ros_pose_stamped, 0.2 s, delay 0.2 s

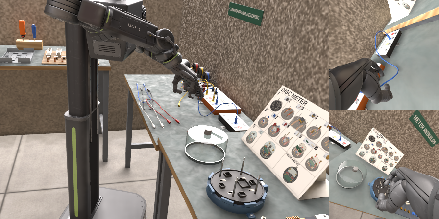R 396 -342 352, 0 0 -100, 98 17 0, 12, tips 14 22 91, 14 57 92, 5 37 62, -8 34 55, -18 33 50. L 418 329 76, 2 -2 -100, -99 15 -2, 12, tips 14 -22 91, 14 -57 92, 6 -37 62, -8 -34 56, -18 -33 50. Base. Camera 454 -1341 731, -11 91 -40, 98 16 8
right_pose: {position: {x: 0.3958, y: -0.3424, z: 0.3518}, orientation: {x: 0.643, y: 0.766, z: 0.002, w: 0.001}}
right_gripper: {position: 0.0120}
right_thumb: {thumb_x: 0.0143, thumb_y: 0.0221, thumb_z: 0.0907}
right_index: {index_x: 0.0143, index_y: 0.0567, index_z: 0.0918}
right_middle: {middle_x: 0.0054, middle_y: 0.0367, middle_z: 0.0622}
right_ring: {ring_x: -0.0080, ring_y: 0.0336, ring_z: 0.0554}
right_little: {little_x: -0.0179, little_y: 0.0326, little_z: 0.0500}
left_pose: {position: {x: 0.4178, y: 0.3286, z: 0.0761}, orientation: {x: -0.650, y: 0.760, z: -0.016, w: 0.000}}
left_gripper: {position: 0.0121}
left_thumb: {thumb_x: 0.0141, thumb_y: -0.0220, thumb_z: 0.0909}
left_index: {index_x: 0.0143, index_y: -0.0567, index_z: 0.0915}
left_middle: {middle_x: 0.0056, middle_y: -0.0367, middle_z: 0.0618}
left_ring: {ring_x: -0.0081, ring_y: -0.0341, ring_z: 0.0555}
left_little: {little_x: -0.0181, little_y: -0.0332, little_z: 0.0501}
base: {forward: 0.0000, left: 0.0000, turn_left: 0.000}

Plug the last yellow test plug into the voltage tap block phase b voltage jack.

right_pose: {position: {x: 0.3958, y: -0.3422, z: 0.3518}, orientation: {x: 0.643, y: 0.766, z: 0.002, w: 0.001}}
right_gripper: {position: 0.0118}
right_thumb: {thumb_x: 0.0143, thumb_y: 0.0214, thumb_z: 0.0906}
right_index: {index_x: 0.0149, index_y: 0.0567, index_z: 0.0917}
right_middle: {middle_x: 0.0054, middle_y: 0.0368, middle_z: 0.0623}
right_ring: {ring_x: -0.0080, ring_y: 0.0335, ring_z: 0.0554}
right_little: {little_x: -0.0178, little_y: 0.0326, little_z: 0.0501}
left_pose: {position: {x: 0.3681, y: 0.3730, z: 0.0656}, orientation: {x: -0.693, y: 0.705, z: -0.111, w: -0.103}}
left_gripper: {position: 0.0124}
left_thumb: {thumb_x: 0.0141, thumb_y: -0.0221, thumb_z: 0.0909}
left_index: {index_x: 0.0142, index_y: -0.0567, index_z: 0.0915}
left_middle: {middle_x: 0.0056, middle_y: -0.0367, middle_z: 0.0619}
left_ring: {ring_x: -0.0081, ring_y: -0.0344, ring_z: 0.0549}
left_little: {little_x: -0.0179, little_y: -0.0332, little_z: 0.0502}
base: {forward: 0.0001, left: 0.0001, turn_left: 0.000}
